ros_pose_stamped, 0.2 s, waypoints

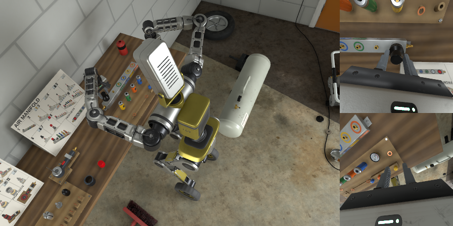R 370 -346 958, 0 0 -100, -33 -94 0, 33. L 530 27 907, 0 0 -100, 22 98 0, 38. Base. Camera -395 591 2234, 32 -40 -86, -88 -46 -12
right_pose: {position: {x: 0.3699, y: -0.3458, z: 0.9580}, orientation: {x: -0.986, y: 0.170, z: -0.001, w: 0.001}}
right_gripper: {position: 0.0332}
left_pose: {position: {x: 0.5301, y: 0.0266, z: 0.9067}, orientation: {x: -0.108, y: -0.994, z: 0.001, w: 0.002}}
left_gripper: {position: 0.0376}
base: {forward: 0.0000, left: 0.0000, turn_left: 0.000}

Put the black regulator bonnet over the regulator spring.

right_pose: {position: {x: 0.3696, y: -0.3458, z: 0.9582}, orientation: {x: -0.986, y: 0.169, z: -0.001, w: 0.001}}
left_pose: {position: {x: 0.5300, y: 0.0265, z: 0.9067}, orientation: {x: 0.148, y: -0.989, z: 0.002, w: 0.002}}
base: {forward: 0.0001, left: 0.0000, turn_left: 0.000}
